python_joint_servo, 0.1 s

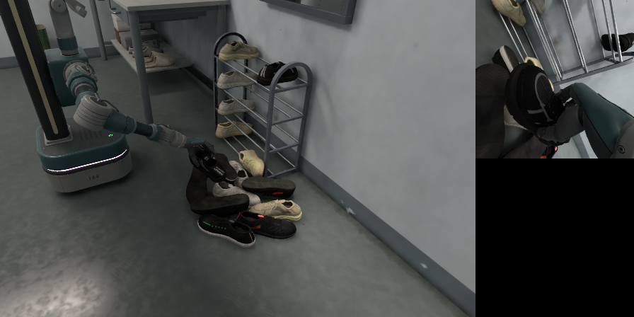R joints 52 95 -89 110 -10 -25 72, 466 -486 223, 34 -41 -85, 93 26 25, 61, tips 25 7 126, 22 86 129, 3 80 127, -13 71 123, -32 86 110. Torso joints 51. Base. Camera -3 -1601 1057, 41 71 -57, 87 -49 2
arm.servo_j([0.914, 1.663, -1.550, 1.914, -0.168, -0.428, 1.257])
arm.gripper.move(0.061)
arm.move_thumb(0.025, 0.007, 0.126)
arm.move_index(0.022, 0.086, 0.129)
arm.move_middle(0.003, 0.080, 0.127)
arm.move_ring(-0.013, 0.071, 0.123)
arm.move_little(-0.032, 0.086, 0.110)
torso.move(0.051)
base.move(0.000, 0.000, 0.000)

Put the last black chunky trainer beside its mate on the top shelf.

arm.servo_j([0.908, 1.674, -1.534, 1.933, -0.109, -0.460, 1.215])
arm.gripper.move(0.046)
arm.move_thumb(0.020, 0.043, 0.119)
arm.move_index(0.022, 0.069, 0.129)
arm.move_middle(0.003, 0.074, 0.126)
arm.move_ring(-0.012, 0.060, 0.119)
arm.move_little(-0.032, 0.086, 0.111)
